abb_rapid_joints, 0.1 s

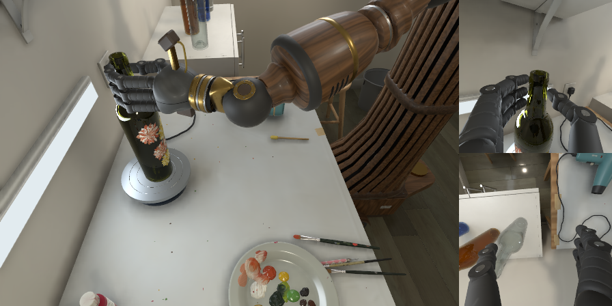R joints 52 0 61 0 -113 -90, 700 -236 314, 0 0 -100, 0 100 0, 126, tips 0 -75 145, 23 74 147, 0 74 147, -23 74 147. L joints 41 24 28 126 -49 -24, 810 416 281, 91 -40 0, -40 -91 1, 31, tips 0 28 145, 23 -19 147, 0 -20 146, -23 -22 146. Torso joints 930. Camera 625 838 516, 1 -69 -73, -100 2 -3
T_ROB_R: MoveAbsJ [51.9,0.0,60.6,0.0,-112.5,-90.0], vmax, fine, tool0;
T_ROB_R: g_MoveTo 126.1;
T_ROB_R: Set_thumb [0.0,-75.3,145.1];
T_ROB_R: Set_index [23.0,73.6,146.7];
T_ROB_R: Set_middle [0.0,73.6,146.7];
T_ROB_R: Set_ring [-23.0,73.6,146.7];
T_ROB_L: MoveAbsJ [40.7,23.9,27.9,125.7,-48.7,-24.1], vmax, fine, tool0;
T_ROB_L: g_MoveTo 30.9;
T_ROB_L: Set_thumb [0.0,28.1,145.0];
T_ROB_L: Set_index [23.0,-19.3,147.0];
T_ROB_L: Set_middle [0.0,-20.5,146.3];
T_ROB_L: Set_ring [-23.0,-21.5,146.4];
Set_torso [929.9];

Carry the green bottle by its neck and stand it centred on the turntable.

T_ROB_L: MoveAbsJ [38.4,24.5,31.4,125.7,-47.8,-22.3], vmax, fine, tool0;
T_ROB_L: g_MoveTo 36.1;
T_ROB_L: Set_thumb [0.0,31.1,145.0];
T_ROB_L: Set_index [23.0,-23.3,147.0];
T_ROB_L: Set_middle [0.0,-24.5,146.3];
T_ROB_L: Set_ring [-23.0,-25.5,146.4];
